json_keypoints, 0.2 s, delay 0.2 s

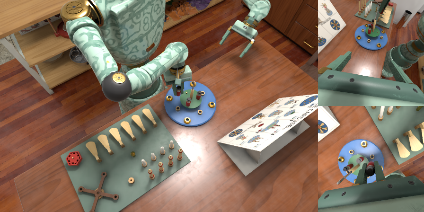R 403 -94 926, 20 -14 -97, -57 -82 0, 20. L 454 255 945, -6 -77 -63, -100 9 0, 110. Base. Camera 716 -517 1765, -35 33 -88, 75 66 -5
{"right": {"points": [379.4, -76.9, 1042.3, 414.5, -77.4, 925.8, 391.4, -110.5, 926.0]}, "left": {"points": [462.1, 347.5, 1020.5, 389.7, 260.4, 944.4, 519.2, 249.2, 944.9]}, "base": [0.0, 0.0, 0.000]}

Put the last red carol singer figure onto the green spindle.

{"right": {"points": [374.4, -5.8, 994.3, 404.1, -13.4, 877.8, 392.5, -30.3, 877.7]}, "left": {"points": [462.1, 347.8, 1020.4, 389.7, 260.7, 944.3, 519.2, 249.5, 944.8]}}
